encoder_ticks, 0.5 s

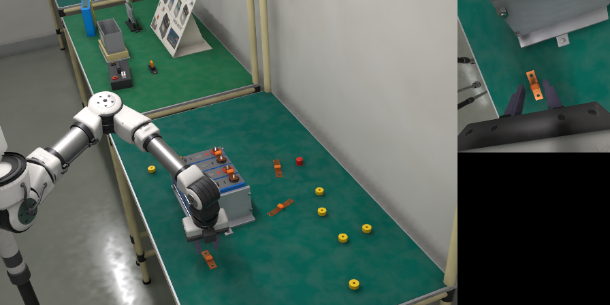R joints -63 99 106 115 93 83 -156, 666 108 45, -6 21 -98, 97 25 -1, 37. Torso joints 646. Base. Camera 771 -1079 1160, -1 82 -57, 100 -4 -8
1333,3179,3255,3352,3105,2992,278,37,646,0,0,2048

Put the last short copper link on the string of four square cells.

1338,3168,3260,3344,3101,2992,232,37,646,0,0,2048
